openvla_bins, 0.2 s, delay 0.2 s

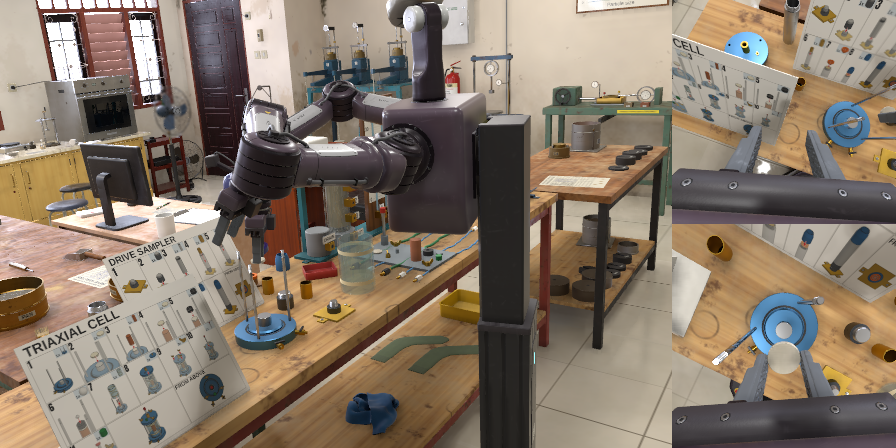R -205 84 1625, -2 95 30, 5 -30 95, 37. L -241 24 1343, -39 81 44, 38 -29 88, 50. Base. Camera 759, -8 -96 -28

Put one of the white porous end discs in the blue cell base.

131 162 138 128 128 128 71 128 128 128 128 128 128 115 128 128 128
